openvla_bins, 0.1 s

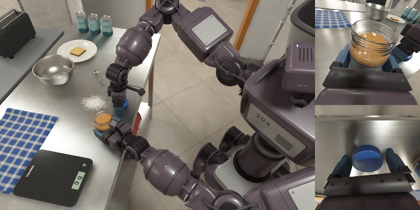R -168 -9 963, -4 66 75, 1 75 -66, 90. L -206 86 833, -78 -40 48, 62 -57 53, 76. Camera 741, 5 -65 -76

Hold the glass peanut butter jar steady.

128 125 124 128 128 128 245 128 128 128 128 128 128 179
